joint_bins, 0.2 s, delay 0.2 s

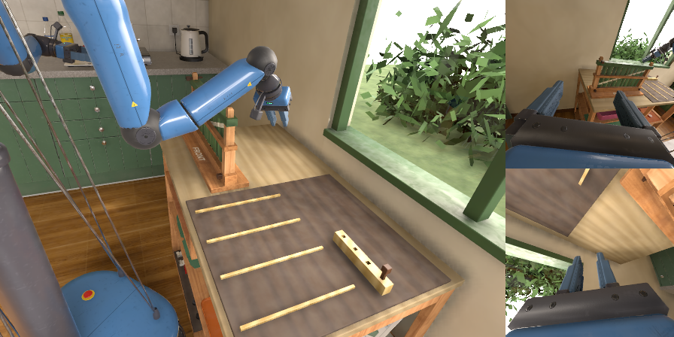R joints 39 3 119 16 -92 -41, 475 -452 262, 55 -9 -83, -8 98 -16, 28. L joints 50 25 71 83 -107 94, 527 418 319, 54 -83 -14, -84 -55 0, 94. Torso joints 804. Base. Camera -319 -737 589, 78 35 -52, 45 -89 7

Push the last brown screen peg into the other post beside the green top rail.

149 131 115 133 138 125 75 128 128 128 128 128 128 255 128 128 128 128
